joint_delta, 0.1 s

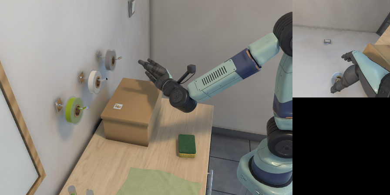R joints 48 12 11 119 62 -65 83, 320 -459 1141, 46 -80 38, -65 -60 -47, 96, tips 15 -12 123, 21 106 124, 4 106 125, -12 107 122, -27 101 104. Camera 763 318 1658, -39 -69 -61, -86 50 -1

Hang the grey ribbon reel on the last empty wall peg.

R500496500503502499500500t500500500i500500500m500500500r500500500l499503498
